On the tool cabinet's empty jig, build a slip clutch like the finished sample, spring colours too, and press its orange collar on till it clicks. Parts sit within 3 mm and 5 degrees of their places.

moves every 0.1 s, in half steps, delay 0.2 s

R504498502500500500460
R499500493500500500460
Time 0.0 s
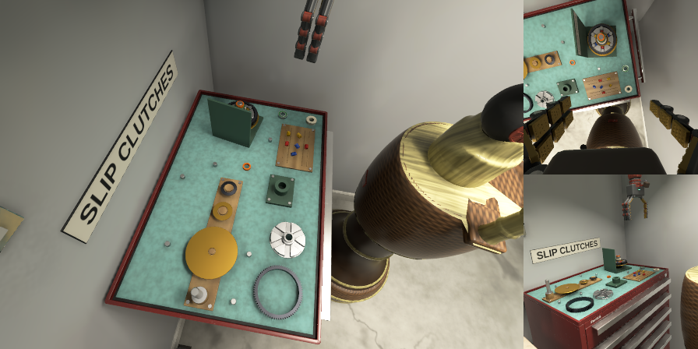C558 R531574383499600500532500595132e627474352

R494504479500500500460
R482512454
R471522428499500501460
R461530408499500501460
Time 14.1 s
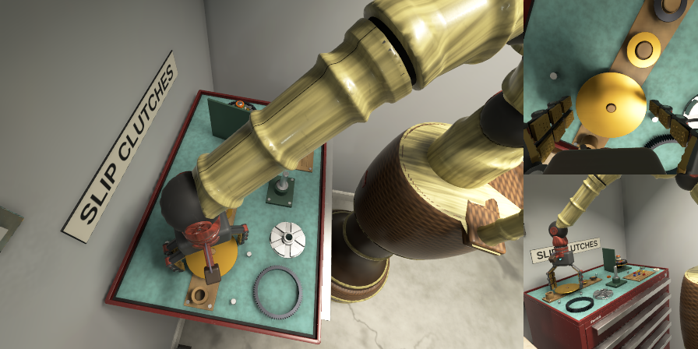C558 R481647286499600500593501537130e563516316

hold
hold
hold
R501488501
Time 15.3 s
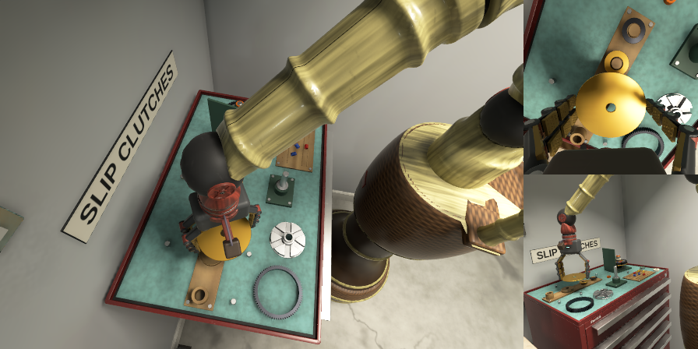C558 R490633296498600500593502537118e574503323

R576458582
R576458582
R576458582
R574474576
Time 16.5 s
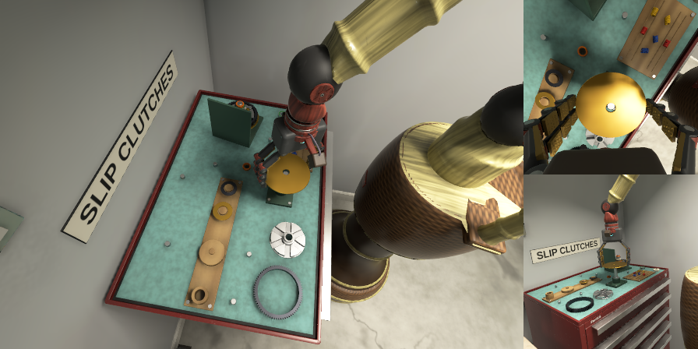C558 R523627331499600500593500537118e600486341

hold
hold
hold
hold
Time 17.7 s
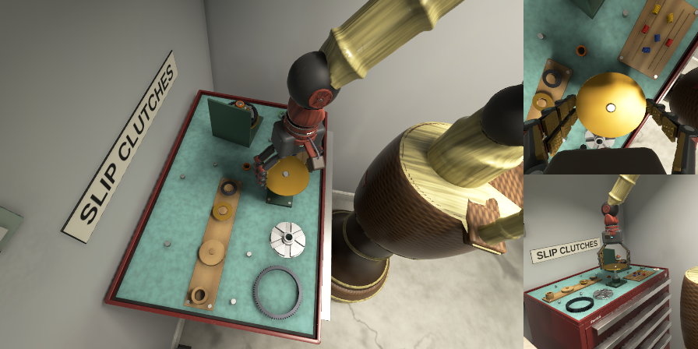C558 R523629331499600500593501537118e599486340

R503506500
R503508500
R501508501
R503508503
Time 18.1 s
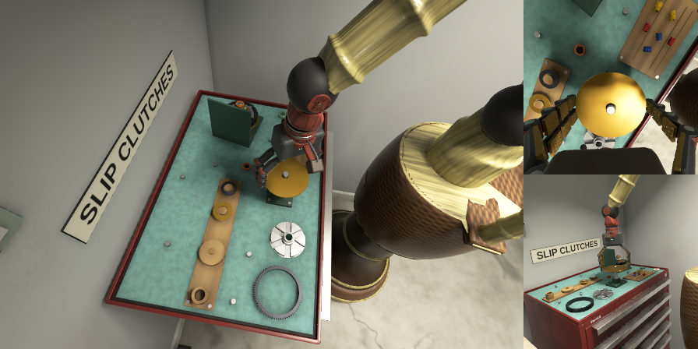C558 R523631331499600500593501537118e597487340

R504506502
R504506502
R503506500
R501506501
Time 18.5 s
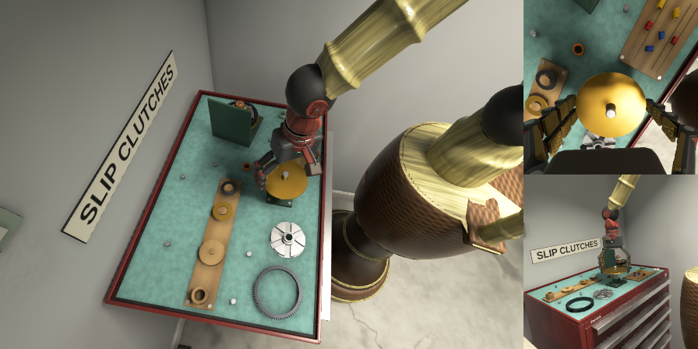C558 R523634331499600500593501537118e596488340

R501506501
R503508500
R504508502
R504508502
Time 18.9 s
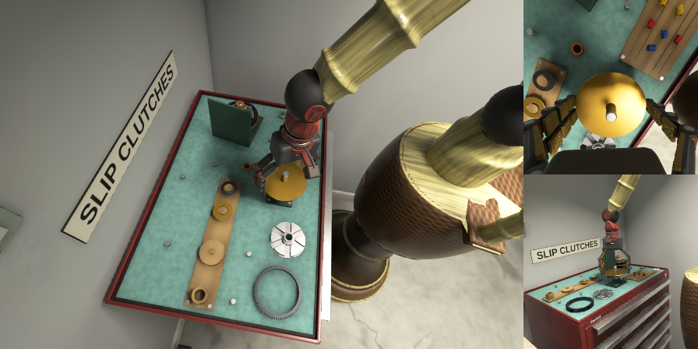C558 R523636331499600500593501537118e594489340

R503506503
R503506500
R503506500
R503506500
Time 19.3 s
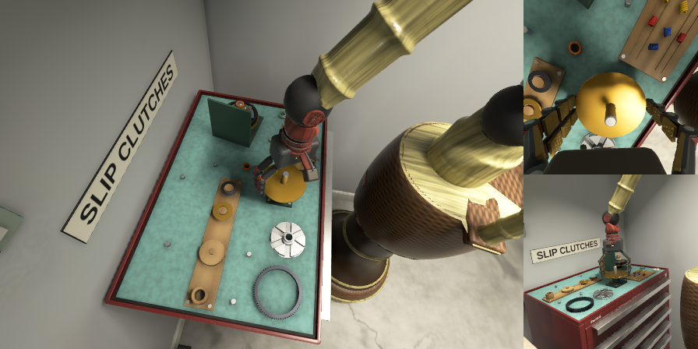C558 R523639331499600500593501537118e593490340

R503506503
R503506503
R504504502
R503502500500500500512
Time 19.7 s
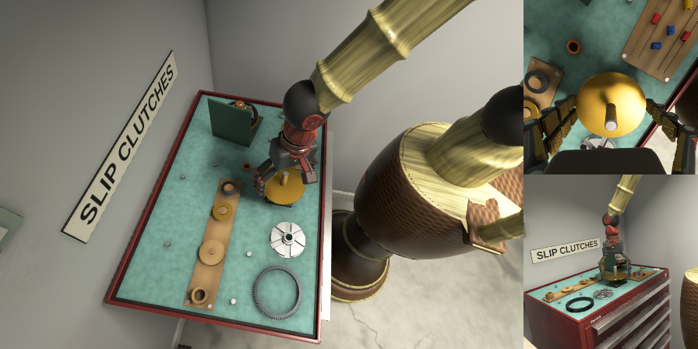C558 R523641331499600500593501537118e591491339

hold
hold
hold
hold
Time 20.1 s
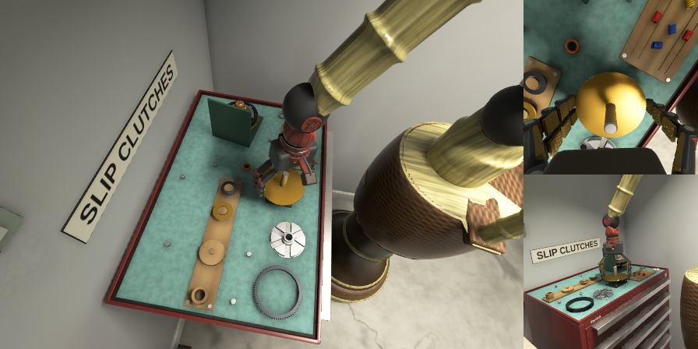C558 R523642331499600500593501537118e590492339

hold
hold
hold
hold
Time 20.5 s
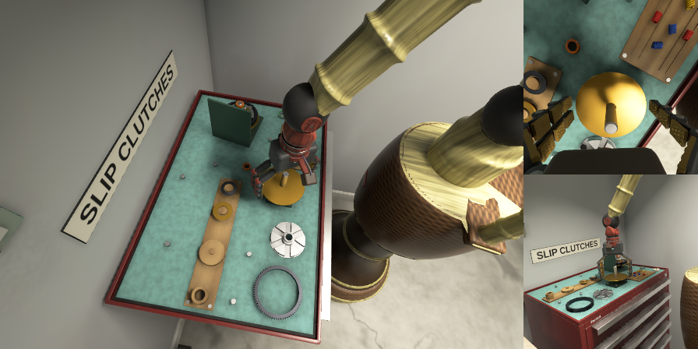C558 R523642330499600500593500537130e590492339

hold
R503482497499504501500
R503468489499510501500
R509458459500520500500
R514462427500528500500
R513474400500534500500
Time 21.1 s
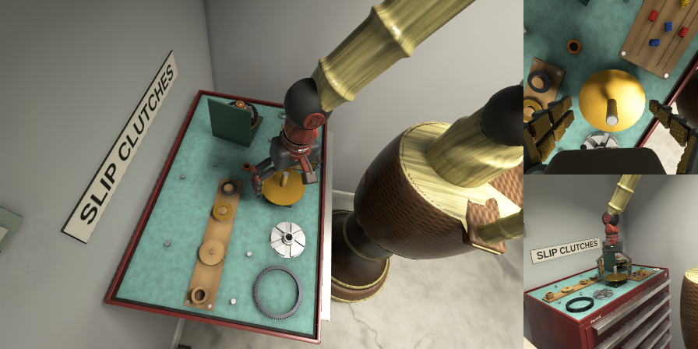C558 R523639329499600500595501532130e592490339

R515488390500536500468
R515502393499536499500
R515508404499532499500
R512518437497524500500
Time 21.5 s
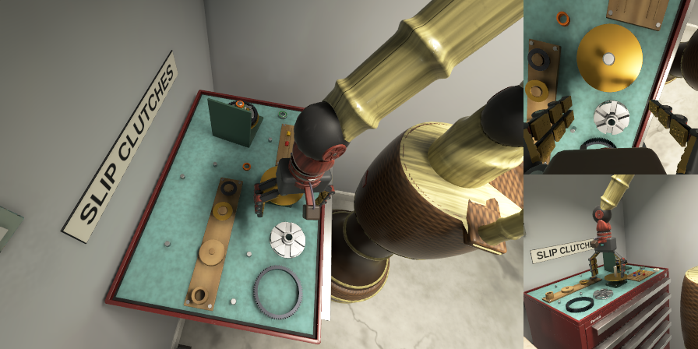C558 R525635308499600501600501508130e595489332

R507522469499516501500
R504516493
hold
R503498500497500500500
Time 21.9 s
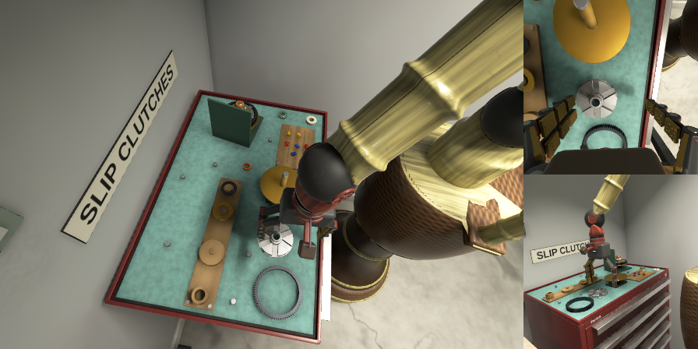C558 R527639296500600501600501492118e593492325

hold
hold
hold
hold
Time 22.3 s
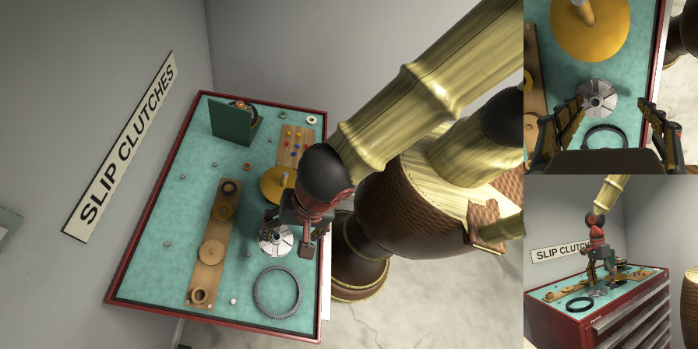C558 R527639296500600500600500492098e593492324

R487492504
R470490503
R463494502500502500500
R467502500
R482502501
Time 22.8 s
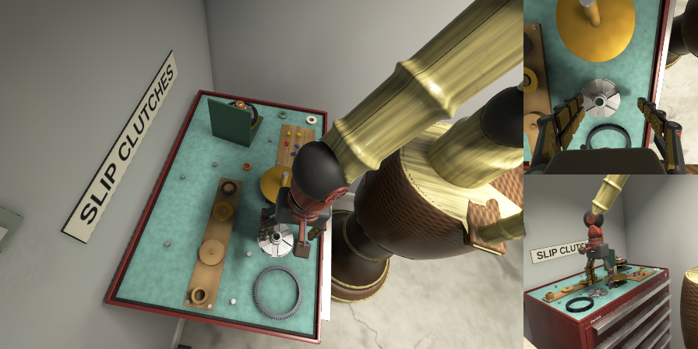C558 R524639296500600500600500492098e591493324

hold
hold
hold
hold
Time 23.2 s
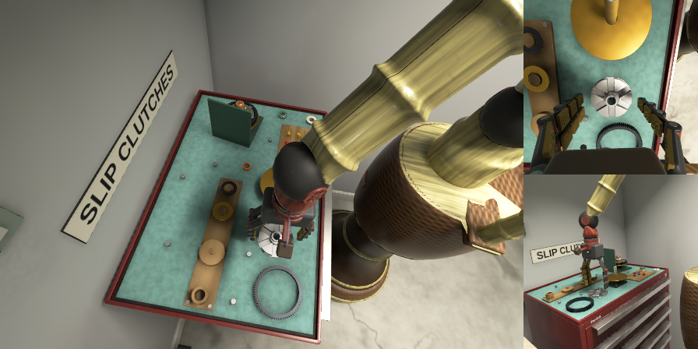C558 R519639296500600500600500491098e588495324

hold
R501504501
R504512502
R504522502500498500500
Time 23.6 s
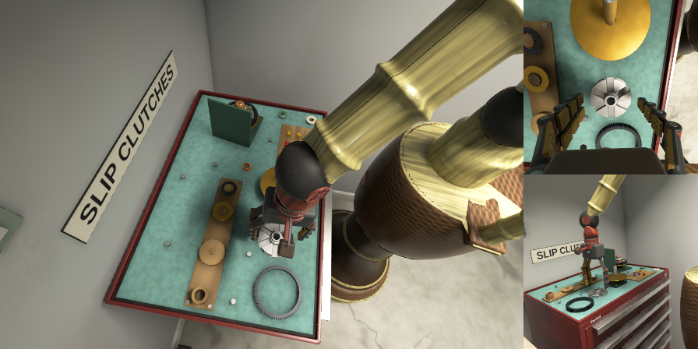C558 R519639296500600500600500491098e588494324

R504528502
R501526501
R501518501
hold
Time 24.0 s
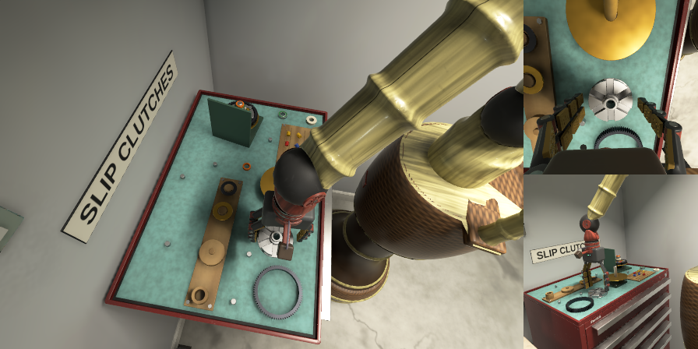C558 R519644296500600500600500492098e586497323

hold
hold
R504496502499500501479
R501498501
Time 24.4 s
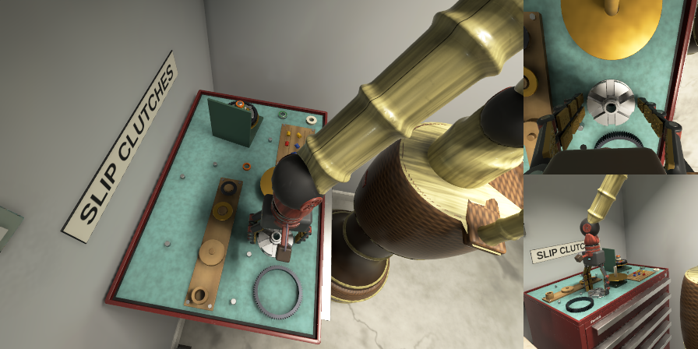C558 R519647296500600500600500492098e584498322

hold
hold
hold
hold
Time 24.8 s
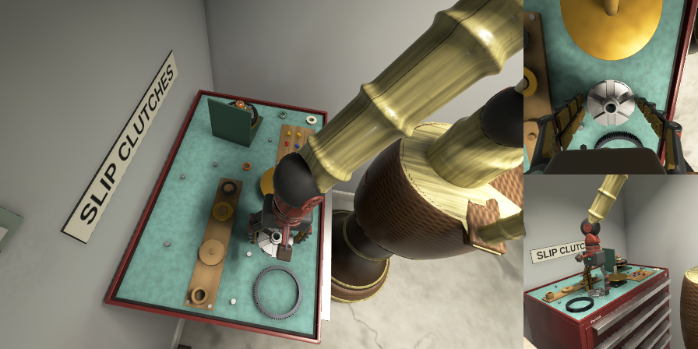C558 R519647297499600500600501492098e584498323

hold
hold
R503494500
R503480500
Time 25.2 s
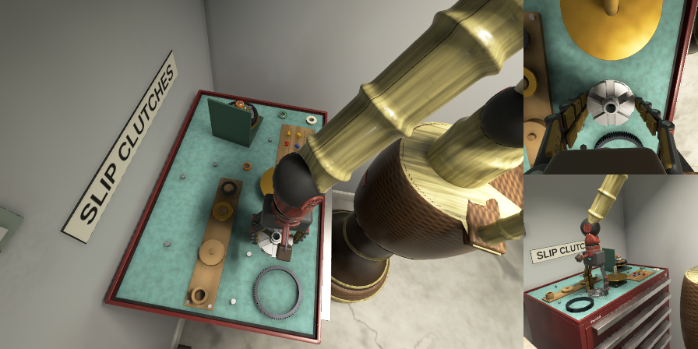C558 R519647296500600500600500492087e584498323

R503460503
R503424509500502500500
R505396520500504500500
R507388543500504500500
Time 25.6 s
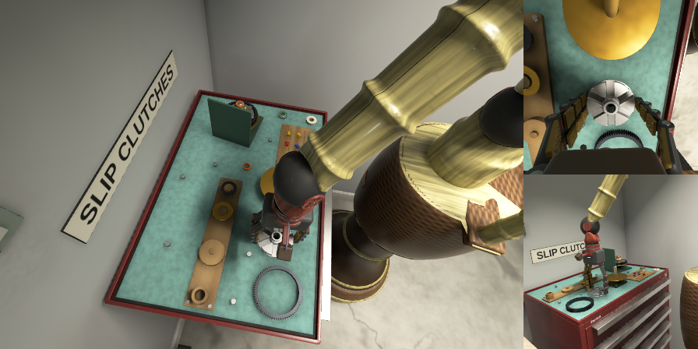C558 R519644296499600500600501492087e586496323

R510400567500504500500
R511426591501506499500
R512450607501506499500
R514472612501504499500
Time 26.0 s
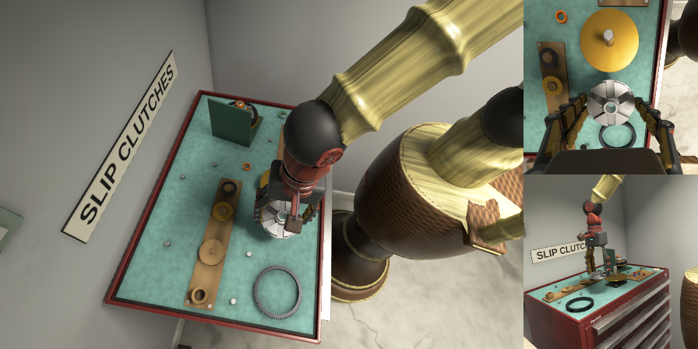C558 R520625304499600499599501490087e598487331

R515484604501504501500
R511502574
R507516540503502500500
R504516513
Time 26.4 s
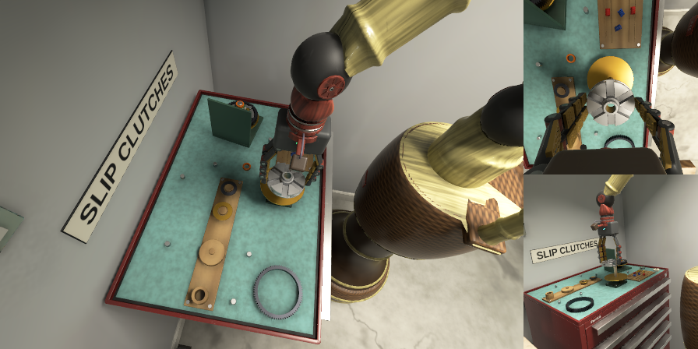C558 R522618326499600499599501486087e605483340

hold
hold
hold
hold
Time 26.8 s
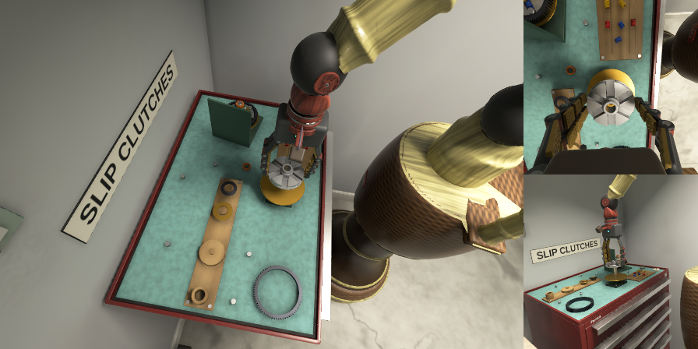C558 R523622330499600501599501485087e603484341

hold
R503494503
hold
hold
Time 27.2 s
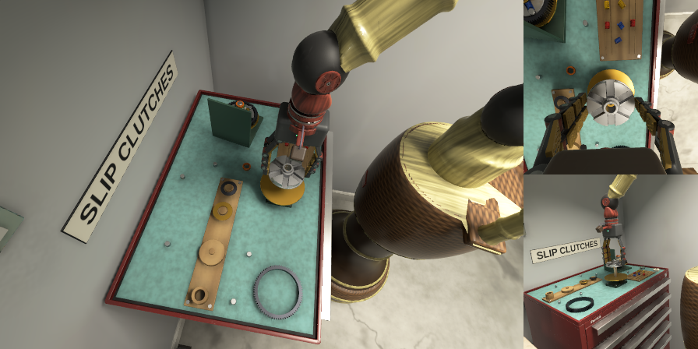C558 R523621331499600500599501485087e603484341

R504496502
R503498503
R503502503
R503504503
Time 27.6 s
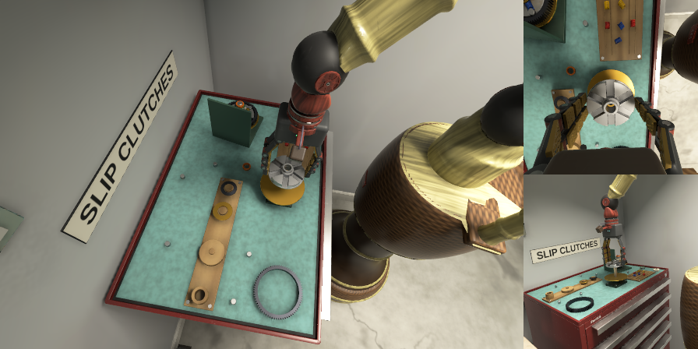C558 R523622331499600501599501485087e604484341

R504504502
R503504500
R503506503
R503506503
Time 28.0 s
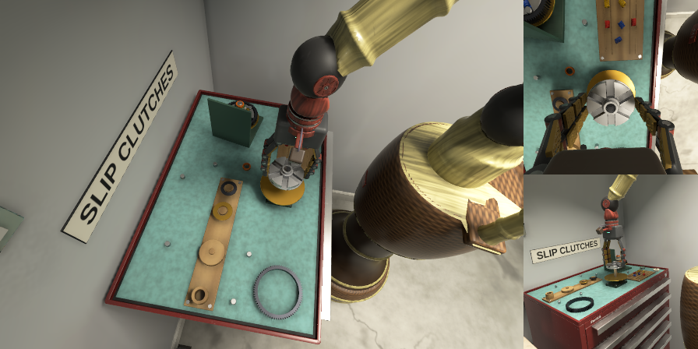C558 R523623331499600500599501485087e603484341

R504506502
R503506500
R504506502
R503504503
